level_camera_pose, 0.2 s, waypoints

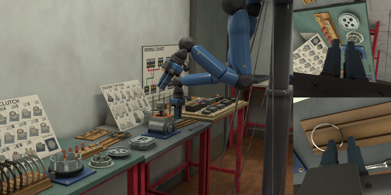R 196 508 2287, 0 100 0, 59 0 81, 20. L 70 234 1721, -52 85 -6, 48 24 -84, 12. Base. Camera 1349, 0 17 99, 100 0 0
R549627822500600500559500581020 L517558680448585494548524416012 B500500500

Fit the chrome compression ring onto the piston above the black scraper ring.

R549628822500600500558500581020 L518558680
